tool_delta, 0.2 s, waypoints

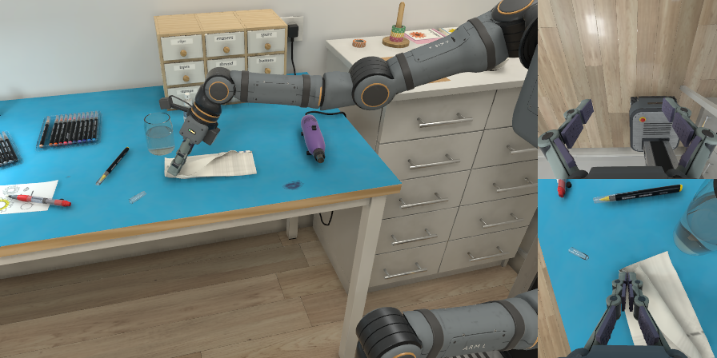R -214 592 881, -49 87 -8, 17 19 97, 2. L 157 731 353, 0 100 0, -25 0 97, 106. Camera 1367, 0 58 82, 100 -1 0

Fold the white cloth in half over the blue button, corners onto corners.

R500503500500500500504 L500500500500500500500
